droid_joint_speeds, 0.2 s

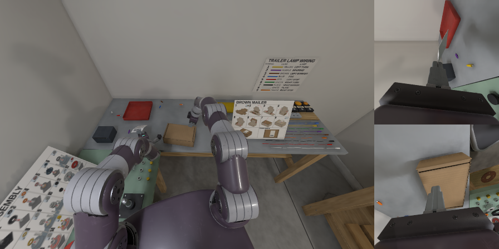R joints 10 54 32 41 18 51 -84, 608 -230 135, 11 22 -97, -90 44 0, 0. L joints -21 42 63 56 44 -64 67, 618 122 169, 93 31 -20, -24 9 -97, 0. Torso joints 853. Base. Camera 19 -24 866, 62 -19 -76, -29 -96 0

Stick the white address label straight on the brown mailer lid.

[0.00, 0.00, 0.00, 0.00, 0.00, 0.00, 0.00, 1.00, -0.65, 0.20, -0.22, -0.13, 0.66, -0.05, -0.28, 1.00, 0.000, 0.000, 0.000, 0.00]
